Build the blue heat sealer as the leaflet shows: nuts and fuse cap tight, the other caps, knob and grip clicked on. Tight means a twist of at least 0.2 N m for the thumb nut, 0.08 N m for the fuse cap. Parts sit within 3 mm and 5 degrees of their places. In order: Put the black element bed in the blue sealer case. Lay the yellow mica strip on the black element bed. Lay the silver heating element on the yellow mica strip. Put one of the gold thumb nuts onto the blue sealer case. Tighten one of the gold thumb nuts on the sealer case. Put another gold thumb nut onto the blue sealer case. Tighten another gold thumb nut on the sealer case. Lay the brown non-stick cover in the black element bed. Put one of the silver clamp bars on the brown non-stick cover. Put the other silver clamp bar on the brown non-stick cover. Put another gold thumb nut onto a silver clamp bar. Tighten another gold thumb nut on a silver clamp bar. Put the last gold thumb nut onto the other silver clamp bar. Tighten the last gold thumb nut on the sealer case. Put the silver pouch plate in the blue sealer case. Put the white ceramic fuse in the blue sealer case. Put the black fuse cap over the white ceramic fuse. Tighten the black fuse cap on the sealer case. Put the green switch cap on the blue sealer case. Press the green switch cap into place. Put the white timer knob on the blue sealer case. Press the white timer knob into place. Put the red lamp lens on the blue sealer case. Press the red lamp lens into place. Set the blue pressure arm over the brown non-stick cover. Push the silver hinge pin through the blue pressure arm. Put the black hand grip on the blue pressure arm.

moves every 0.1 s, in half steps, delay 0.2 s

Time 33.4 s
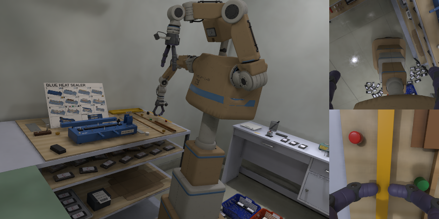C514 R505631714500600500428500430012t500484630i500513630e536512703 L506517524500600500465500594126t500575646i500426647e566450503

R451430419499462498500
R442450405499456498500
R437472397499454498500
R438486394499452498500
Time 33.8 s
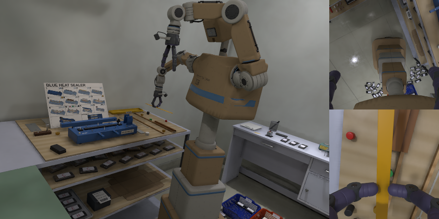C514 R497614700499600500447500415012t500484630i500513631e537508703 L506517524500600500465500594126t500575646i500426647e566450503

R436494391499450498500
R436496391500450500500
R438498396500454500500
R438496394500452500500
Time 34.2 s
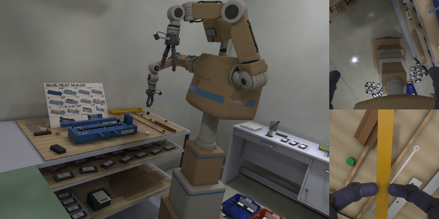C514 R483611678500600500479500402012t500484630i500513631e522516698 L506517524500600500465500594126t500575646i500426647e566450503

R438496396500452500500
R439498393500452500500e412524430
R441498397500454500500e412500421
R440494400500454500500e414488411
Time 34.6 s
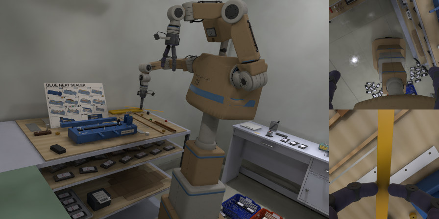C514 R469611656501600500515500401012t500484630i500513631e504524686 L506517524500600500465500594126t500575646i500426647e566450503

R453494420500464500500e435480424
R467496440501474502500e456482441
R482496469501484502500e478494466
hold
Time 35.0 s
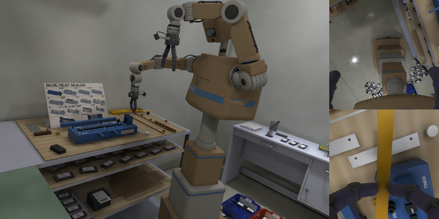C514 R457611637501600500543500410012t500484630i500513631e490521670 L506517524500600500465500594126t500575646i500426647e566451504

hold
hold
hold
hold
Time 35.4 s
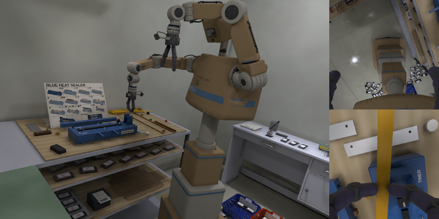C514 R456611635501600500548500412012t500484630i500513631e489521669 L506517524500600500465500594126t500575646i500426647e566450504

R505496498
R506496499
hold
hold
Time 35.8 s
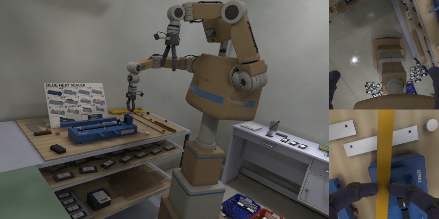C514 R456611634501600501548500412012t500484630i500513631e489521669 L506517524500600500465500594126t500575646i500426647e566450504

hold
hold
B505500506
B513500517
B522500528
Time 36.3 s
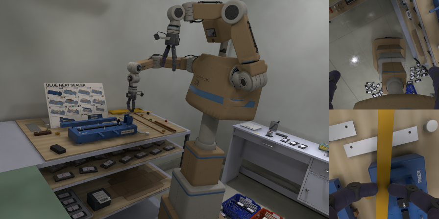C514 R456611634501600501548500412012t500484630i500513631e488521668 L506517524500600500465500594126t500575646i500426647e566451503

B528500536
B534500544
B538500549
B538500548
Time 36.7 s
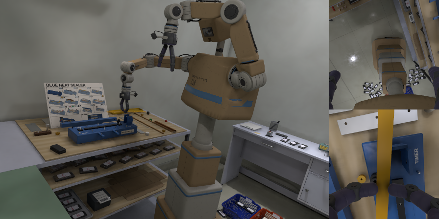C514 R441611619501600501555500417012t500484630i500513631e467521653 L500517514500600500457500590126t500575646i500426647e561451498

B536500546
B531500541
B525500532
B517500521
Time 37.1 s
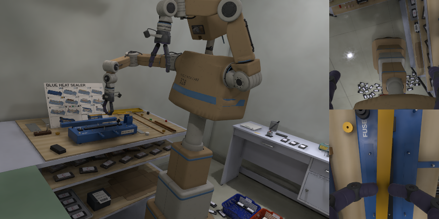C514 R420611593501600501566500425012t500484630i500513631e443521633 L494517497500600500445500583126t500575646i500426647e558450490

B508500510
hold
hold
hold
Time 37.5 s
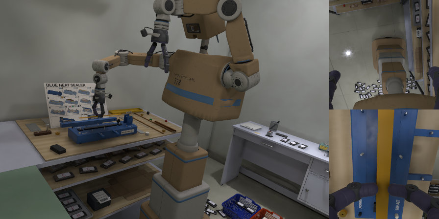C514 R414611583501600501570500429012t500484630i500513631e437521626 L493517491500600500441500580126t500575646i500426647e557450488

hold
hold
hold
hold
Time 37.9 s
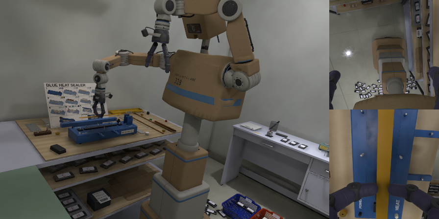C514 R414611583501600501570500429012t500484630i500513631e437521625 L493517491500600500441500581126t500575646i500426647e556451488

hold
hold
hold
R503510501
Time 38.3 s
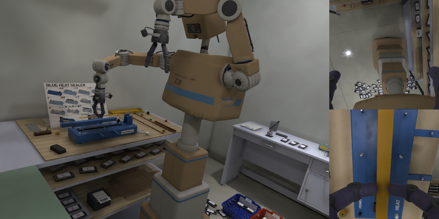C514 R414611583501600501570500429012t500484630i500513631e437521626 L493517491500600500441500581126t500575646i500426647e557450488

R503526503
R503538507500502500500
R503542507
R502536505
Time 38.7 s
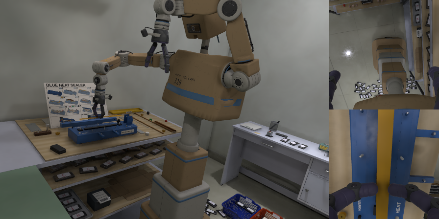C514 R414615584501600501570500429012t500484630i500513631e437523625 L493517491500600500441500581126t500575646i500426647e556451488

R503526503
R503512503
hold
hold
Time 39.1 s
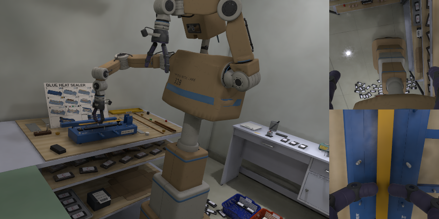C514 R414623585501600501570500428012t500484630i500513631e437527624 L493517491500600500441500581126t500575646i500426647e557450488

hold
R504504498501502502500
R504512498503504501500
R504514498
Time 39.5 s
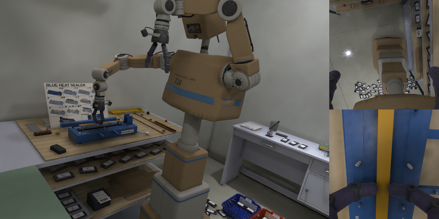C514 R414624585500600501569500428012t500484630i500513631e437527624 L493517491500600500441500581126t500575646i500426647e557450488

R504510498
R504504500501500502500
hold
hold
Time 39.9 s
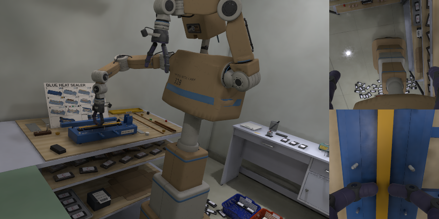C514 R414627585500600502568501427012t500484630i500513631e437528623 L493517491500600500441500581126t500575646i500426647e556450488

hold
R502504499
R502512499
R504510500
R504500500
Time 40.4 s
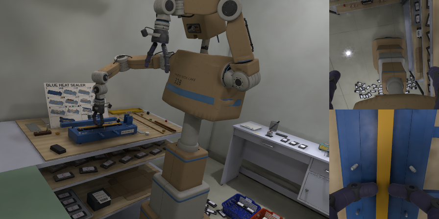C514 R414628585500600502568502427012t500484630i500513631e437529622 L493517491500600500441500581126t500575646i500426647e557450488

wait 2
Rt500504498i500494497
Rt500500499i500499500
Rt500498500i500502500
Rt500495500i500505500
Rt500493500i500509500
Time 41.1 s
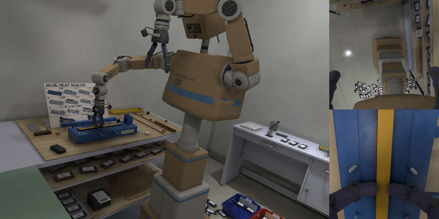C514 R414629585500600502568502427012t500484630i500513631e437530622 L493517491500600500441500581126t500575646i500426647e556450488

Rt500496500i500507500
hold
hold
hold
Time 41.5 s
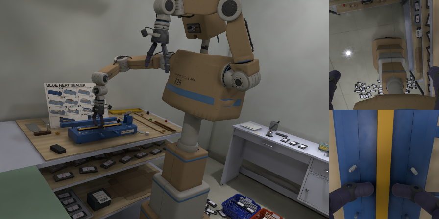C514 R414629585500600502568502427026t500478630i500520631e437530622 L493517491500600500441500581126t500575646i500426647e556450488

hold
R507484506500504500500
R513462518500508500500
R525452546500520500500
R543462582500536500500
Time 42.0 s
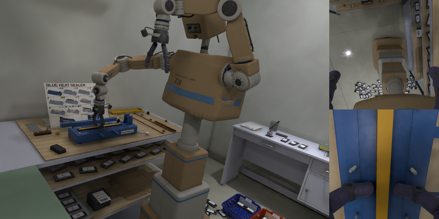C514 R415627586500600502567502426026t500478630i500521631e438528625 L493517491500600500441500581126t500575646i500426647e556450488

R556476606500546500500
R559486614500550500500
R560492616500550500500
R557496613498550501500
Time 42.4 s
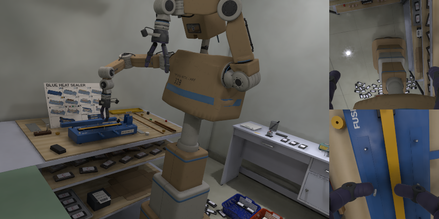C514 R423620604500600502545502410026t500478630i500521631e446523647 L493517491500600500441500580126t500575646i500426647e557450488

R559496614498550501500
R559496612500550500500
R559496612499550498500e582470562 Le495502504
R560498616499550498500
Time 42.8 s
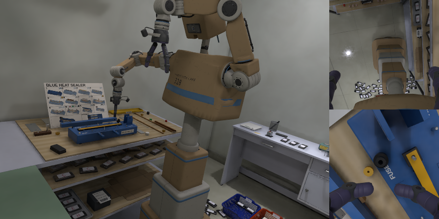C514 R435620628499600501509501400026t500478630i500521631e463517665 L493517491500600500441500581126t500575646i500426647e556451488

R559498614498550501500
R557498613498550501500
R560500616500552500500e575476526
R559504614500550500500e568486520
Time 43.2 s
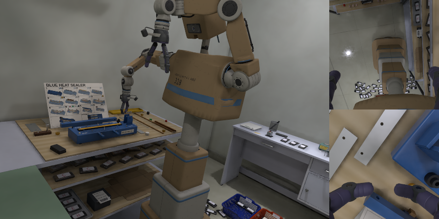C514 R447620653500600501471501404026t500478630i500521631e481510675 L493517491500600500441500580126t500575646i500426647e556451488

R558514610501548502500e557498514
R554530607501546502500e535512509
R545546585500538500500e513528505
R526550550500522500500
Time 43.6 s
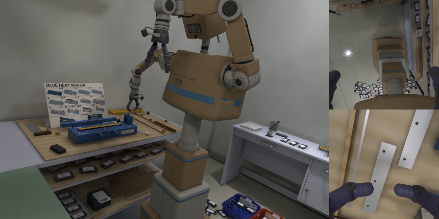C514 R459623677500600500439500421026t500478630i500521631e493509678 L493517491500600500441500580126t500575646i500426647e556451488

R513542525501510502500
hold
R504500498
hold
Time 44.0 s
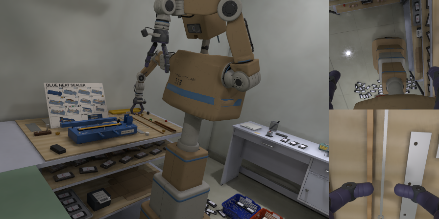C514 R463633688500600500428500431026t500478630i500521631e492515679 L493517491500600500441500581126t500575646i500426647e556451488

hold
R501510502t500503500i500498500
R499524503t500505499i500494498
R493528510503500501500t500502499i500498499e502546499
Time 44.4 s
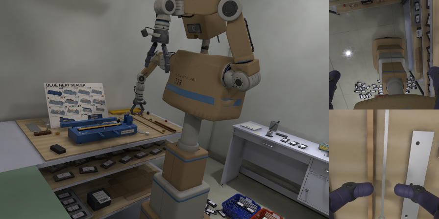C514 R463633687500600500428500431026t500478630i500521631e492516678 L493517491500600500441500581126t500575646i500426647e556451488

R493528510t500500501i500499500e542578501
R500540504500502500500t500501500i500498500e550602493
R505544498497500499500t500504499i500493498e532598484
R505530496t500500499i500500501e515564485
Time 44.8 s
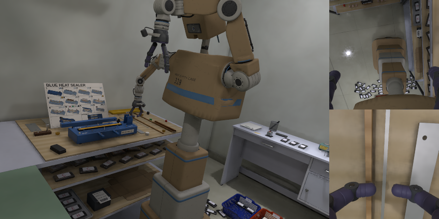C514 R462640689499600501428500431020t500481630i500518630e498530678 L493517491500600500441500581126t500575646i500426647e556451488

R501516493t500501501i500497499e500534491
R500512496t500497504i500503501
Rt500497506i500502501
hold
